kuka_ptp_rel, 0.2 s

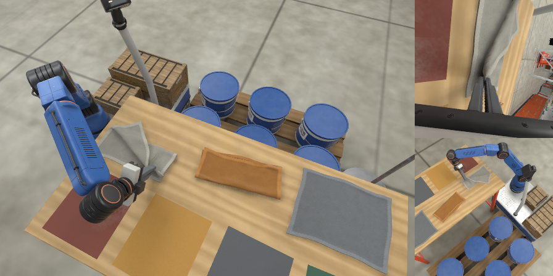R joints -55 30 67 38 109 -31, 540 596 865, -71 -1 -70, -70 -1 71, 5. Camera 801 931 1711, -48 -20 -86, -40 92 1

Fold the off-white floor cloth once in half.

PTP_REL {A1 0.00, A2 -0.06, A3 0.03, A4 0.01, A5 0.02, A6 0.02}
GRIP(14.0)
